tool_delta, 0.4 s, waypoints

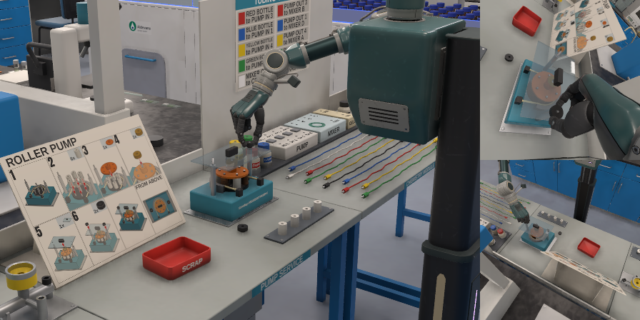R 23 605 1855, 2 100 1, -82 2 -57, 11, tips 16 29 124, 15 63 125, 7 45 63, -10 43 56, -22 42 51. Base. Camera 768, 0 33 94, 100 0 0

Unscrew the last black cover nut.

R500500501500500398489t500516496i502487496m500500500r500500500l501499501 B500500500
